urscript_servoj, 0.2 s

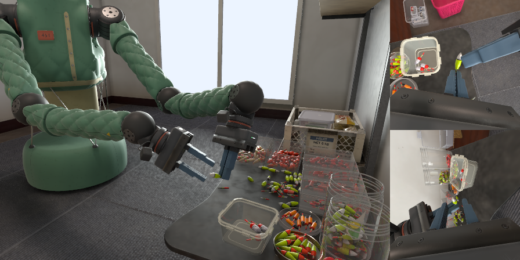R joints 49 -15 -42 49 37 -32 60, 989 382 389, 58 68 -44, -10 -48 -87, 34. L joints 45 21 -4 59 43 -93 103, 996 431 371, 23 -40 -89, -94 -32 -10, 2. Torso joints 246. Camera 1545 153 684, -90 32 -30, 34 94 -1
servoj([0.8551, -0.2555, -0.7389, 0.8544, 0.6475, -0.5569, 1.0492]) # right
rq_move(176) # right
servoj([0.7930, 0.3635, -0.0627, 1.0326, 0.7459, -1.6221, 1.8060]) # left
rq_move(251) # left
set_torso([0.246])

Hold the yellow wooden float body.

servoj([0.8791, -0.2804, -0.7385, 0.7823, 0.6764, -0.5238, 1.0169]) # right
servoj([0.7913, 0.3637, -0.0622, 1.0352, 0.7461, -1.6226, 1.8067]) # left
rq_move(255) # left
